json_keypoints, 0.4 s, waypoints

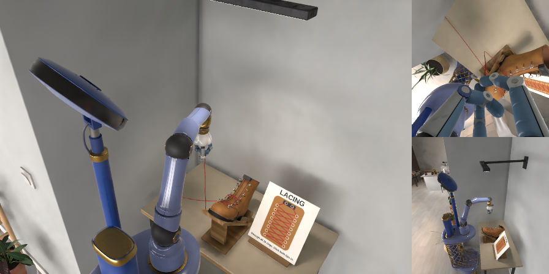R 464 151 1181, -1 0 -100, 23 -97 0, 12, tips 0 27 97, 8 2 135, -7 2 135. Base. Camera -517 -618 2174, 65 50 -57, 62 -79 2
{"arm": {"points": [465.2, 151.5, 1300.7, 460.6, 166.9, 1180.7, 468.0, 135.6, 1180.7], "thumb": [0.0, 26.9, 97.3], "index": [8.0, 2.4, 135.0], "middle": [-6.8, 1.6, 135.0]}, "base": [0.0, 0.0, 0.000]}

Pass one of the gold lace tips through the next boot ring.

{"arm": {"points": [465.0, 151.8, 1198.0, 461.8, 161.2, 1078.0, 466.4, 141.8, 1078.0], "thumb": [0.0, 26.8, 98.2], "index": [2.8, 1.2, 131.8], "middle": [-0.9, 0.0, 131.1]}, "base": [0.0, 0.1, 0.000]}
